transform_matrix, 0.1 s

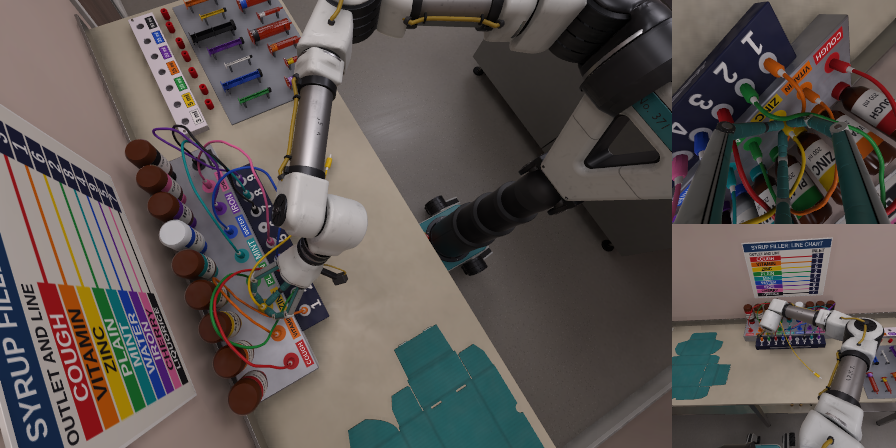R 709 -74 83, 61 15 -77, 73 25 63, 7, tips 0 -6 196, 10 5 199, -12 4 199. Base. Camera 624 -16 784, -18 -20 -96, -88 48 7
matrix: -0.288 0.734 0.615 0.709 0.956 0.252 0.148 -0.074 -0.047 0.631 -0.775 0.083; gripper: 0.007; thumb: 0.000 -0.006 0.196; index: 0.010 0.005 0.199; middle: -0.012 0.004 0.199
base: 0.000 0.000 0.000

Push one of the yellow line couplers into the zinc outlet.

matrix: -0.289 0.736 0.612 0.709 0.956 0.252 0.148 -0.074 -0.046 0.628 -0.777 0.078; gripper: 0.015; thumb: 0.000 0.006 0.192; index: -0.013 -0.008 0.188; middle: 0.012 -0.007 0.188
